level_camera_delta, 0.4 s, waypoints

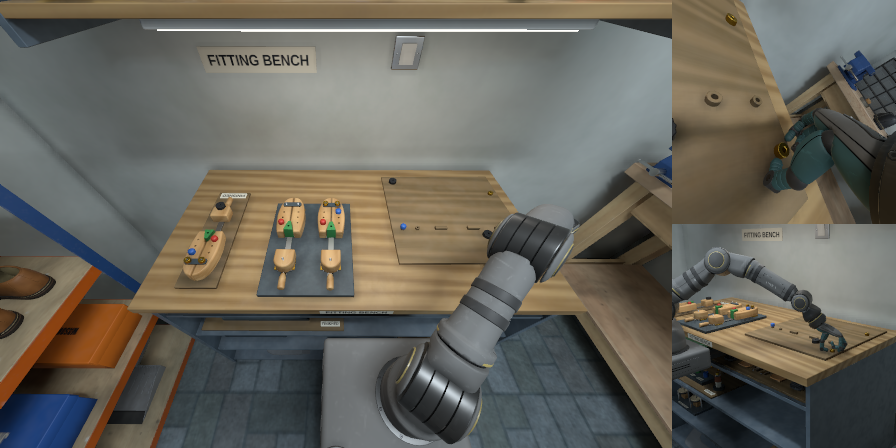R 613 614 434, 1 100 0, 82 0 57, 18, tips 14 18 91, 14 61 91, 6 37 62. Base. Head 0 49. Camera 622, 0 76 65, 100 0 0

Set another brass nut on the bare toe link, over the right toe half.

R500500500500499501493t500504500i500494500m500500499 B500500500 E498499
